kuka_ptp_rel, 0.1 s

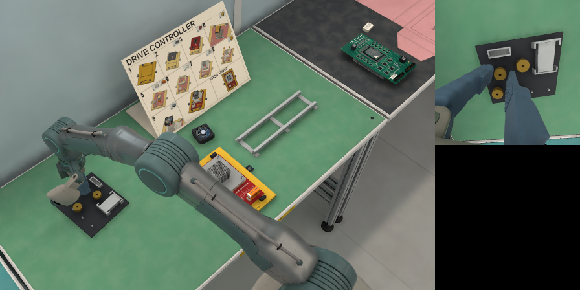R joints -18 63 56 1 63 -58, 716 229 38, -4 1 -100, -97 24 4, 28. Torso joints 175. Base. Camera -120 407 1273, 46 -38 -80, -63 -78 1

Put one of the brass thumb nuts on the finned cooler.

PTP_REL {A1 0.06, A2 0.45, A3 -0.29, A4 0.00, A5 -0.16, A6 -0.06}
